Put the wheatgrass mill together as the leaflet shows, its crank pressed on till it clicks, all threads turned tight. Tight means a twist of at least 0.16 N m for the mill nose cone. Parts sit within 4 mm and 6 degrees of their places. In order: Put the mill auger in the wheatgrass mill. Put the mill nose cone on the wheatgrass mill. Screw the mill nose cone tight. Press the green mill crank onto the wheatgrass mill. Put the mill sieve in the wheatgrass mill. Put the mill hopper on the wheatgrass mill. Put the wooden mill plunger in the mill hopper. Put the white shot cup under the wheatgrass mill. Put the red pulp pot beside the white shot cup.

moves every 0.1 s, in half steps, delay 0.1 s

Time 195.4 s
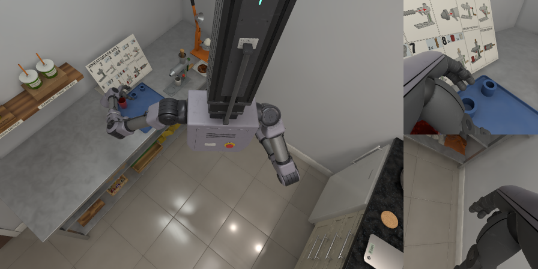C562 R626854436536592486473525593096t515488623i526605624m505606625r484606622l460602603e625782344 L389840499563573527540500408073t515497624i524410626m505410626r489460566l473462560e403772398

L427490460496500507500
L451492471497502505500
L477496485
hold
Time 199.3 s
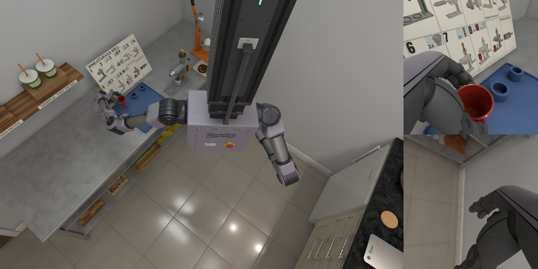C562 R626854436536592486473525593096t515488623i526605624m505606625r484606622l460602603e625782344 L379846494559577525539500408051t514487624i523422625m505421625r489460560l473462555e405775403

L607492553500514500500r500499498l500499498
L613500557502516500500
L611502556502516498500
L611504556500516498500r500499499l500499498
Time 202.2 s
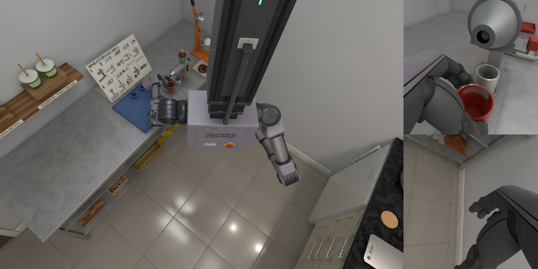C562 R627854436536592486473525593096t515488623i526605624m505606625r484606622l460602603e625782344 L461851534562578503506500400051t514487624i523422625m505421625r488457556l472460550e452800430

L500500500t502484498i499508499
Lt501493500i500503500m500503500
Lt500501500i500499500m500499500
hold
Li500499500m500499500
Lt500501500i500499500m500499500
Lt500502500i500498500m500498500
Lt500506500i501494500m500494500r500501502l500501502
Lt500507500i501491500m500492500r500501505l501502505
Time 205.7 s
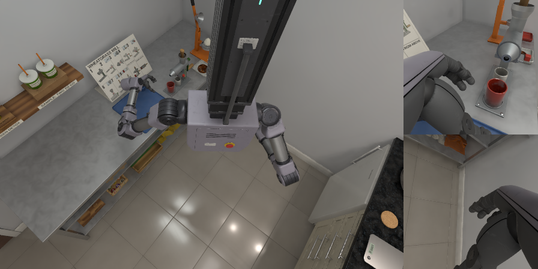C562 R627854437536592486473525593096t515488623i526605624m505606625r484606622l460602603e625782344 L435826510562578503506500400072t515497624i524410626m505410625r489460566l473462560e416787403

hold
hold
hold
hold
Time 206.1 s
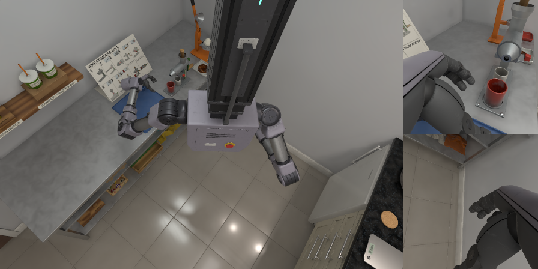C562 R627854437536592486473525593096t515488623i526605624m505606625r484606622l460602603e625782344 L435826510562578503506500400072t515497624i524410626m505410625r489460566l473462560e416787403

done
